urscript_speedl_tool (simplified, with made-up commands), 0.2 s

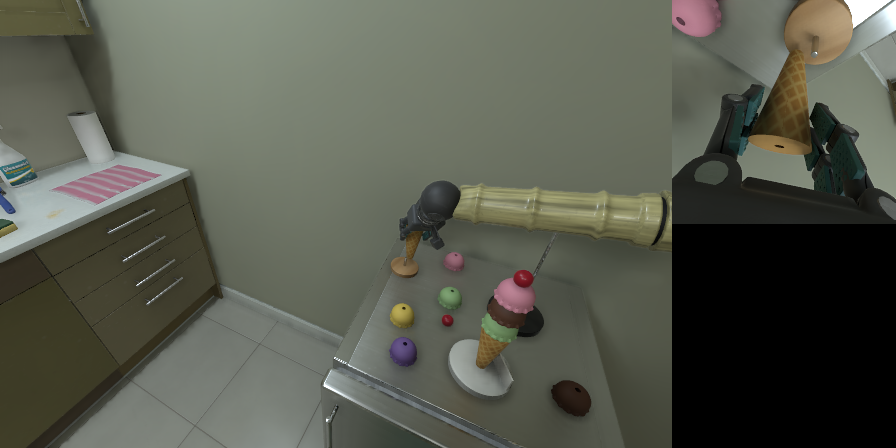R 229 493 694, 1 79 62, -100 0 1, 54. Base. Camera 623, 0 56 83, 100 0 0

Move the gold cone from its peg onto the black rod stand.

speedl(in_tool([-0.079, -0.035, -0.148, -0.05, 0.00, -0.05]), a=5)
rq_move(137)
set_base([0.000, 0.000, 0.00])
